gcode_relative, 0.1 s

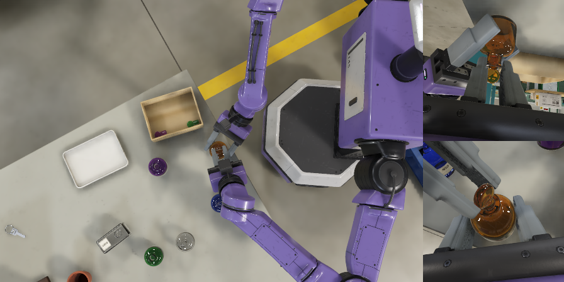R 468 199 24, 41 71 -57, 87 -50 0, 54. L 461 207 74, 25 -69 -68, 94 34 1, 21. Camera 470 323 1265, 1 -12 -99, -100 -8 -1

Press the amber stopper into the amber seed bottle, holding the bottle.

T1 G91 G1 X0.0 Y0.0 Z0.0 A0.0 B0.0 C0.0 S44.2
T2 G91 G1 X0.2 Y-0.3 Z-1.1 A0.0 B0.0 C0.0 S0.2
